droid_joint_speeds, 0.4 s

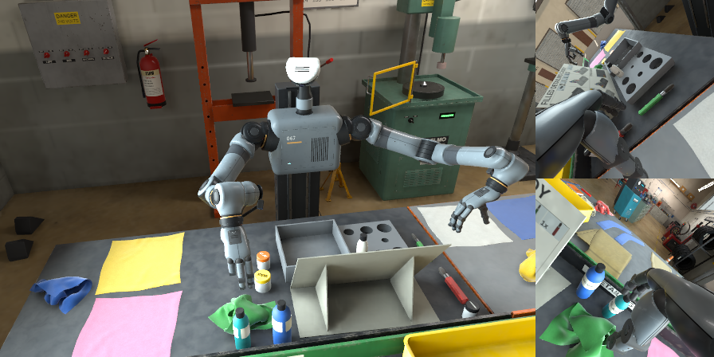R joints 48 43 -16 87 43 -86 20, 703 -300 1017, 0 0 -100, 100 6 0, 71, tips 17 3 123, 28 90 124, 6 91 125, -13 40 67. L joints 29 67 1 77 102 -105 -83, 535 472 972, 14 1 -99, 0 100 1, 96, tips 17 13 122, 29 -106 123, 6 -107 125, -18 -107 121. Torso joints 604. Base. Camera 1510 -302 1782, -86 8 -50, 12 99 -4

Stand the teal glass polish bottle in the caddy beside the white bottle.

[0.55, -0.21, -0.24, -1.12, -0.03, 0.40, -0.27, 0.26, 0.000, 0.000, 0.000, 0.000, 0.000, 0.000, 0.000, 0.000, 0.000, 0.000, 0.000, 0.000, -0.01, 0.00, 0.01, 0.01, 0.00, 0.00, 0.01, 0.00, 0.000, 0.000, 0.000, 0.000, 0.000, 0.000, 0.000, 0.000, 0.000, 0.000, 0.000, 0.000, 0.000, 0.000, 0.000, 0.000]
